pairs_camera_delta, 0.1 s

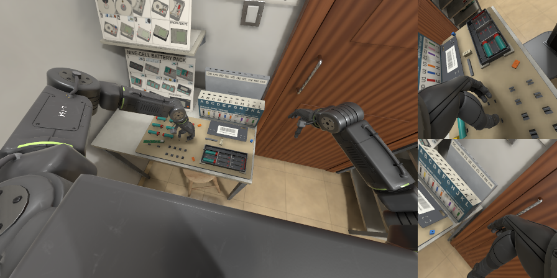R 356 -56 586, 0 50 87, 7 -87 50, 81, tips 13 -10 103, 18 89 104, 3 89 105, -11 90 102, -24 88 86. L -129 -9 731, -47 46 75, -88 -17 -44, 32, tips 13 -17 104, 19 -62 105, 5 -62 105, -8 -34 55, -18 -33 50. Base. Head 12 60. Camera 695, 0 -50 -87

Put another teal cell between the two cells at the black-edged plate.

R: position x=+0 y=+0 z=+0 rotation rx=+0.0 ry=+0.1 rz=+0.0 | L: position x=-45 y=-15 z=+8 rotation rx=+3.4 ry=-8.2 rz=-32.2 grip=+1 thumb thumb_x=+0 thumb_y=+0 thumb_z=+0 index index_x=+0 index_y=+0 index_z=+0 middle middle_x=+0 middle_y=+0 middle_z=+0 ring ring_x=+0 ring_y=+0 ring_z=-1 little little_x=+0 little_y=+0 little_z=-1 | base forward=+0 left=+0 turn_left=+0.0
